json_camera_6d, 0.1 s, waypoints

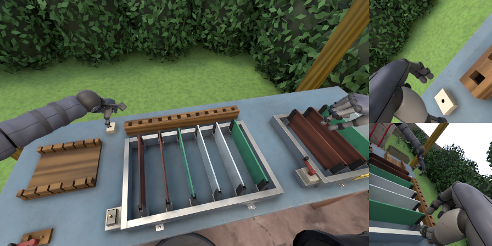R 450 4 500, -49 47 74, -84 -48 -25, 10, tips 15 29 125, 15 65 125, 6 43 74, -10 41 66, -21 39 60. L -339 -25 745, -18 64 75, 1 76 -65, 74, tips 15 -2 124, 23 -91 126, 6 -91 125, -10 -40 66, -21 -39 59. Base. Camera 660, 0 -65 -76
{"right": {"position": [0.450, 0.004, 0.500], "rotation": [-0.237, 0.739, -0.631, -0.841, -0.481, -0.247], "gripper": 0.010, "thumb": [0.015, 0.029, 0.125], "index": [0.015, 0.065, 0.125], "middle": [0.006, 0.043, 0.074], "ring": [-0.010, 0.041, 0.066], "little": [-0.021, 0.039, 0.060]}, "left": {"position": [-0.339, -0.025, 0.745], "rotation": [0.983, 0.109, 0.150, 0.014, 0.761, -0.649], "gripper": 0.074, "thumb": [0.015, -0.002, 0.124], "index": [0.023, -0.091, 0.126], "middle": [0.006, -0.091, 0.125], "ring": [-0.010, -0.040, 0.066], "little": [-0.021, -0.039, 0.059]}, "base": [0.000, 0.000, 0.000]}

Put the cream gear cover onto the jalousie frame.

{"right": {"position": [0.450, 0.004, 0.500], "rotation": [-0.230, 0.742, -0.629, -0.844, -0.474, -0.250], "gripper": 0.010, "thumb": [0.015, 0.029, 0.124], "index": [0.015, 0.064, 0.125], "middle": [0.006, 0.043, 0.074], "ring": [-0.010, 0.041, 0.066], "little": [-0.021, 0.039, 0.060]}, "left": {"position": [-0.374, -0.007, 0.790], "rotation": [0.980, 0.058, 0.189, 0.079, 0.762, -0.643], "gripper": 0.073, "thumb": [0.015, -0.003, 0.124], "index": [0.023, -0.091, 0.125], "middle": [0.006, -0.092, 0.125], "ring": [-0.010, -0.040, 0.066], "little": [-0.021, -0.039, 0.059]}, "base": [0.000, 0.000, 0.000]}
